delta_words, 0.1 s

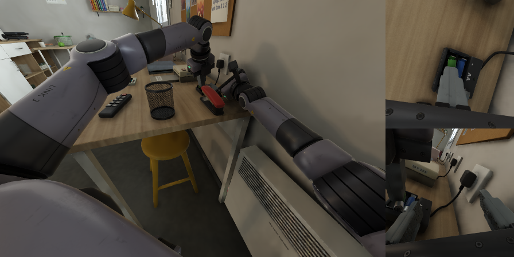R 128 160 572, -25 -2 97, 77 -61 19, 93. L 39 185 576, 9 89 44, 85 -30 43, 0. Camera 977, 0 60 80, 100 0 0

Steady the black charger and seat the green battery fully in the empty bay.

R down 7 away 1 tipnear 1 tipright 1 open 1 L up 6 tipaway 0 open 15
